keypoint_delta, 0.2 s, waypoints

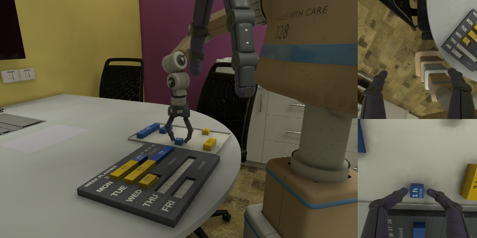R -3 370 920, 0 100 0, 90 0 -44, 40, tips 0 -29 146, 0 28 147. L 39 29 273, 0 100 0, -21 0 98, 126, tips 0 75 146, 0 -74 147. Base. Camera 399, 0 30 96, 100 1 0

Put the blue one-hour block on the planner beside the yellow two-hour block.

R500500500508500496491500504t500505500i500495500 L500500500500500500500500500 B500500500
